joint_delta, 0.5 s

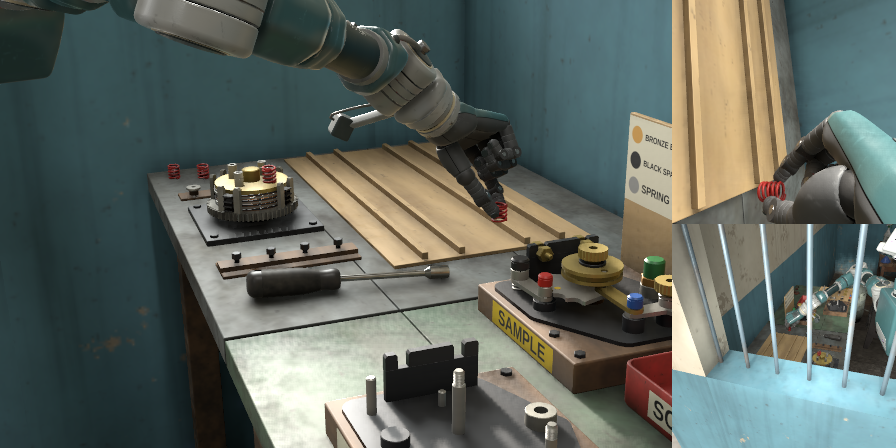R joints 74 86 -98 114 35 -32 19, 511 -381 59, 30 -38 -88, 85 53 6, 5, tips 15 32 125, 16 60 126, 6 44 68, -9 41 60, -21 40 54. Torso joints 670. Base. Camera -208 -1208 411, 49 81 -33, 85 -52 -3

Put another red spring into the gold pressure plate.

R498541507588694574200495t502509498i501492498m500500498r499501499l500500500 B500500500
